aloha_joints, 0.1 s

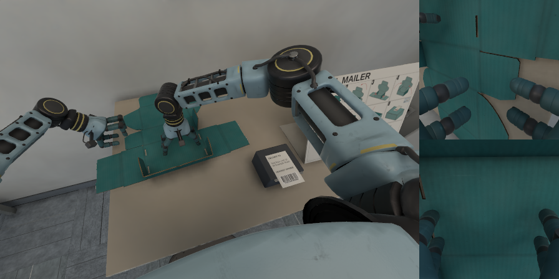R joints 92 16 -113 81 96 -69 -27, 495 -42 34, -1 0 -100, -1 100 0, 112, tips 19 -65 131, 19 65 131, -19 65 131, -19 -65 131. L joints 71 33 -83 52 118 -68 -82, 596 154 46, 1 -61 -79, 0 79 -61, 39, tips 19 27 112, 19 -27 112, -19 -27 112, -19 27 111. Torso joints 676. Base. Head -20 54. Camera 123 -24 565, 54 -20 -82, -34 -94 0
[1.247, 0.576, -1.445, 0.914, 2.057, -1.192, -1.426, 0.35, 0.019, 0.027, 0.112, 0.019, -0.027, 0.112, -0.019, -0.027, 0.112, -0.019, 0.027, 0.111, 1.609, 0.273, -1.964, 1.408, 1.679, -1.201, -0.471, 1.00, 0.019, -0.065, 0.131, 0.019, 0.065, 0.131, -0.019, 0.065, 0.131, -0.019, -0.065, 0.131, 0.676, 0.000, 0.000, 0.000, -0.349, 0.951]

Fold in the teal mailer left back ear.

[1.218, 0.537, -1.467, 0.839, 2.081, -1.170, -1.487, 0.35, 0.019, 0.027, 0.112, 0.019, -0.028, 0.111, -0.019, -0.028, 0.111, -0.019, 0.028, 0.111, 1.592, 0.252, -2.006, 1.390, 1.668, -1.151, -0.464, 1.00, 0.019, -0.064, 0.131, 0.019, 0.065, 0.131, -0.019, 0.065, 0.131, -0.019, -0.065, 0.131, 0.675, 0.000, 0.000, 0.000, -0.349, 0.950]
